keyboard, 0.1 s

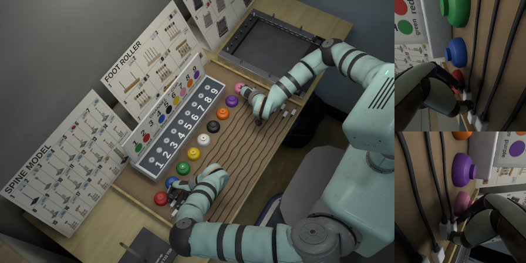R 152 1247 786, 39 71 59, -83 -1 55, 7, tips 12 25 104, 13 52 105, 5 37 62. L -148 1248 344, -40 71 -58, 83 0 -56, 8, tips 13 -24 104, 13 -54 105, 5 -37 62. Base. Camera 1273, -5 90 44, 100 5 0

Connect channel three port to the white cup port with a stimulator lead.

R> index -1 1 1
